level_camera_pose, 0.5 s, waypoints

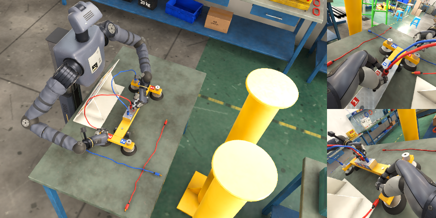R -205 1533 1034, 0 45 89, 100 0 0, 0, tips 19 40 122, 17 53 123, 6 45 63, -10 43 55, -22 42 50. L -43 1534 1228, -65 67 -35, -50 -4 86, 3, tips 16 -34 124, 17 -59 125, 7 -45 63, -10 -43 56, -22 -42 51. Base. Camera 2478, 8 78 62, 99 -11 0
R449883509500545589600500500000t500500500i500500500m500500500r500500500l500500500 L489884557435567465450496586003t500500500i500500500m500500500r500500500l500500500 B500500500

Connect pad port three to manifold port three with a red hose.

R449883508t496503502i500499502m500499512r500497511l501497509 L489884557435567466450495586000t501480493i502521491
